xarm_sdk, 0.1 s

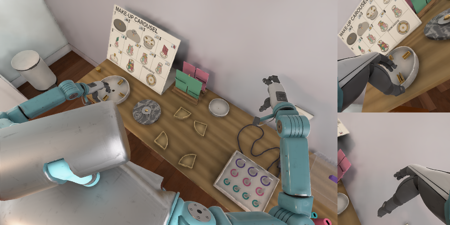R 600 -354 300, 48 13 -87, 84 22 50, 96, tips 15 -12 123, 21 106 124, 4 106 125. L 449 381 43, 8 -1 -100, -98 15 -9, 58, tips 15 -10 124, 23 -83 125, 7 -83 125. Base. Camera 66 -178 923, 44 19 -88, 41 -91 1
right.set_servo_cartesian([600.4, -354.2, 300.4, 150.0, -0.3, 104.8])
right.set_gripper_position(850)
right.move_thumb(15.0, -12.0, 123.1)
right.move_index(21.2, 105.7, 124.2)
right.move_middle(4.0, 106.3, 125.3)
left.set_servo_cartesian([449.2, 380.6, 43.1, -175.1, -0.1, -98.9])
left.set_gripper_position(513)
left.move_thumb(14.7, -10.4, 124.4)
left.move_index(23.5, -83.3, 125.3)
left.move_middle(6.6, -83.5, 125.2)
base.move(0.0, 0.0, 0.0)

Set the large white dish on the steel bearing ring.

right.set_servo_cartesian([600.6, -354.1, 300.3, 150.0, -0.3, 104.8])
left.set_servo_cartesian([448.2, 380.2, 21.1, -175.2, -0.2, -99.1])
left.set_gripper_position(481)
left.move_thumb(14.7, -13.4, 124.4)
left.move_index(23.5, -80.3, 125.3)
left.move_middle(6.6, -80.5, 125.2)
base.move(0.1, 0.2, 0.0)
